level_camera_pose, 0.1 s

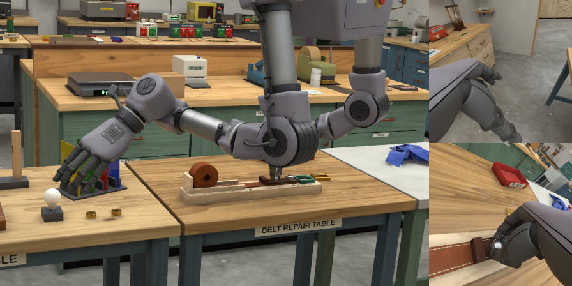R 221 625 1981, 1 100 -1, 30 0 96, 16, tips 16 31 124, 22 62 126, 5 62 125, -12 41 57, -27 39 52. L -256 434 1323, -44 87 21, 44 0 90, 96, tips 15 12 123, 26 -105 124, 5 -106 125, -16 -106 122, -40 -102 103. Base. Camera 682, 1 26 97, 100 -6 0
R555656745501600499530500596016t500500500i500500500m500500500r500500500l500500500 L436609581456587521544500590096t500500500i500500500m500500500r500500500l500500500 B500500500

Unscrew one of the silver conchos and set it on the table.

R556656745500600500480500598001t500512497i499493498m500493497r500502499l500501499
